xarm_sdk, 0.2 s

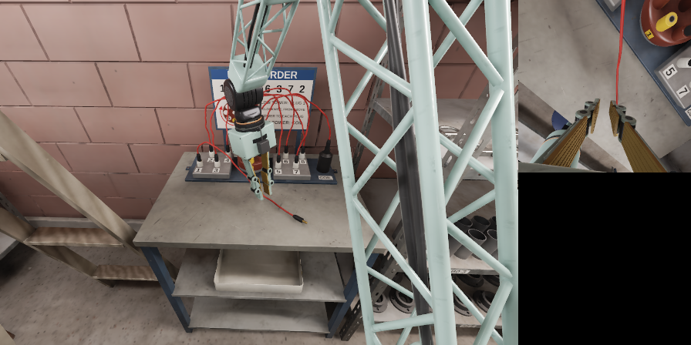R 634 56 94, -11 -15 -98, 45 -89 8, 25. Base. Head -12 37. Camera 65 192 612, 78 -17 -60, -21 -98 0
arm.set_servo_cartesian([634.4, 55.8, 94.3, 175.2, 9.7, 25.8])
arm.set_gripper_position(123)
base.move(0.0, 0.0, 0.0)
head.move(-12.1, 36.8)

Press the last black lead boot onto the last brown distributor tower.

arm.set_servo_cartesian([613.5, 15.5, 79.7, 177.5, 15.9, 33.6])
base.move(0.0, -0.1, 0.0)
head.move(-12.2, 36.8)
